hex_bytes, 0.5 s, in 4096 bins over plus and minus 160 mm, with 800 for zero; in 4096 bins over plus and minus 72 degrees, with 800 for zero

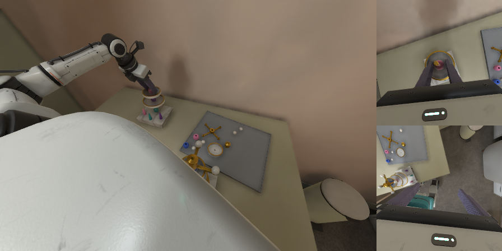R 308 89 -24, 0 100 0, 71 0 -70, 128. L -198 376 585, 21 90 38, 87 0 -49, 40. Base. Head 45 49. Camera 563, 0 75 66, 100 0 0

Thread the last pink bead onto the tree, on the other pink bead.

80080080080080080000071B8FE6047D3800860AF6800800800800800
